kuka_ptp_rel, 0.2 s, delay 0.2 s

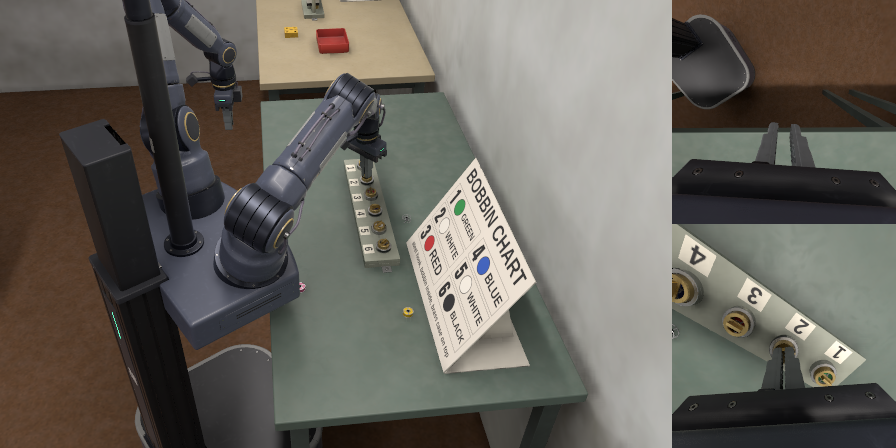R joints -25 77 4 56 -29 55 34, 573 86 60, 6 1 -100, -17 99 0, 3. L joints 43 12 10 121 -30 40 -46, 311 399 162, 0 0 -100, 58 82 0, 15. Torso joints 580. Base. Camera -406 -1085 1155, 45 61 -65, 80 -59 0

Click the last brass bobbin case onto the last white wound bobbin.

R: PTP_REL {A1 0.05, A2 -0.12, A3 -0.05, A4 0.24, A5 0.02, A6 -0.14, A7 -0.02}
R: GRIP(0.0)
L: PTP_REL {A1 -0.03, A2 0.01, A3 0.00, A4 -0.01, A5 -0.02, A6 0.02, A7 0.05}
